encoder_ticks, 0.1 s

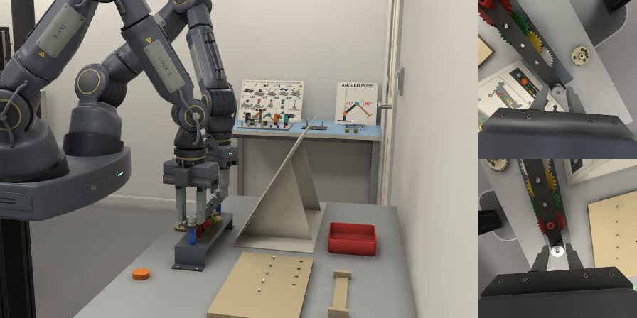R joints -21 46 -12 110 -23 31 132, 427 -117 888, 0 0 -100, 99 -16 0, 33. L joints -6 47 8 109 -45 37 -80, 426 107 887, 0 0 -100, -76 65 0, 36. Torso joints 581. Base. Camera 790 -1205 1257, -23 95 -21, 97 23 1
1813,2577,1914,3297,1789,2395,3545,33,1975,2580,2138,3292,1538,2474,1142,36,581,0,0,2048

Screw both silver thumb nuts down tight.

1813,2577,1914,3297,1790,2396,3546,36,1975,2580,2137,3293,1539,2474,1143,36,581,0,0,2048
